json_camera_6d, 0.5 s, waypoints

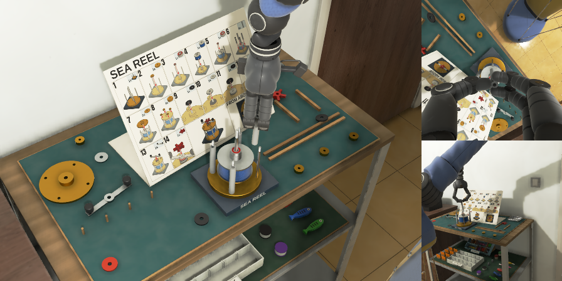R 102 -48 1173, -1 69 72, -17 71 -69, 0, tips 0 -12 159, 15 9 160, -15 8 160. Base. Camera 1039, 1 -69 -72
{"arm": {"position": [0.102, -0.048, 1.173], "rotation": [0.986, 0.129, -0.106, -0.167, 0.708, -0.686], "gripper": 0.000, "thumb": [0.000, -0.012, 0.159], "index": [0.015, 0.009, 0.160], "middle": [-0.015, 0.008, 0.160]}, "base": [0.000, 0.000, 0.000]}

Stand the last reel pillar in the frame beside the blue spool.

{"arm": {"position": [0.112, -0.044, 1.173], "rotation": [0.986, 0.129, -0.106, -0.167, 0.708, -0.686], "gripper": 0.000, "thumb": [0.000, -0.010, 0.158], "index": [0.015, 0.006, 0.159], "middle": [-0.015, 0.006, 0.159]}, "base": [0.000, 0.000, 0.000]}
